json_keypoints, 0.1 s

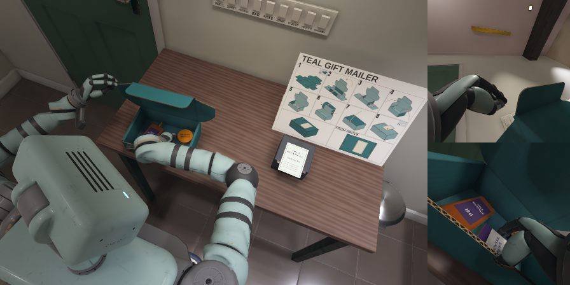R 466 96 814, 1 2 -100, 100 -1 1, 52, tips 12 4 104, 18 67 105, 4 71 105. L 507 264 1043, 61 -78 -13, -15 6 -99, 0, tips 11 -41 102, 18 -42 104, 3 -41 103. Base. Camera 91 -223 1686, 46 17 -87, 38 -93 2
{"right": {"points": [465.1, 94.1, 934.2, 430.0, 96.4, 813.9, 502.4, 95.9, 814.5], "thumb": [12.2, 3.9, 104.1], "index": [17.8, 67.3, 105.0], "middle": [3.5, 70.5, 104.5]}, "left": {"points": [433.7, 357.0, 1059.0, 505.8, 264.1, 1033.1, 508.7, 263.0, 1052.9], "thumb": [11.2, -41.0, 101.6], "index": [18.1, -41.6, 103.9], "middle": [2.7, -41.4, 103.4]}, "base": [0.0, 0.0, 0.000]}

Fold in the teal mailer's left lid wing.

{"right": {"points": [464.1, 94.0, 920.7, 430.8, 95.5, 800.2, 501.1, 95.1, 801.2], "thumb": [12.3, 8.0, 104.3], "index": [17.9, 67.9, 105.3], "middle": [3.6, 72.7, 105.5]}, "left": {"points": [466.9, 371.1, 1069.7, 526.5, 272.9, 1033.7, 529.5, 269.6, 1053.1], "thumb": [17.3, -66.3, 85.3], "index": [15.8, -22.9, 93.2], "middle": [4.5, -32.7, 98.6]}, "base": [-0.2, 0.1, 0.000]}
